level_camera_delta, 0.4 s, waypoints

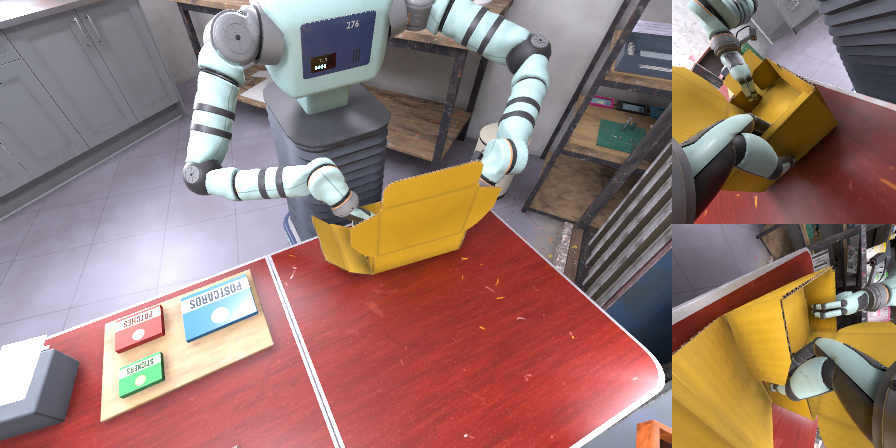R 48 606 455, 2 84 -54, 97 11 22, 0, tips 14 34 104, 18 44 105, 5 43 104. L 254 606 537, 5 100 1, 95 -5 32, 5, tips 14 -37 102, 18 -54 104, 3 -55 104. Base. Camera 636, -3 75 66, 100 5 0

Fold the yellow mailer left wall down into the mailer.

R499503499501500500500t506532481i498477486m499493496 L499498499498500509495t502480490i499514495m501507498 B500500500
